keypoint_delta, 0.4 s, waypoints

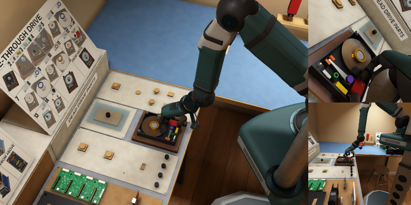R 71 1114 776, 12 99 10, -95 8 31, 20, tips 17 23 106, 17 70 108, 6 45 63. Base. Camera 1145, 0 79 62, 100 0 0

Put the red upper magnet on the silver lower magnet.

R502490500504500499496500501t500498500i500500500m500500500 B500500500
